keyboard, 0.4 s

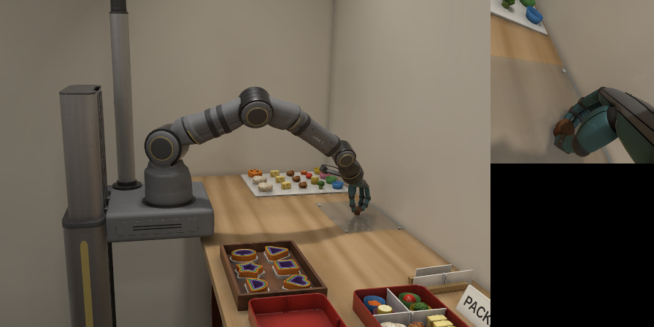R 357 514 1530, 0 100 0, 76 0 65, 21, tips 13 20 104, 18 55 105, 3 54 105. Base. Camera 547, 0 24 97, 100 -1 0

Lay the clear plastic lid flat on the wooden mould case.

> a8 r20 s2 x16 thumb 0 2 0 index 0 -2 -1
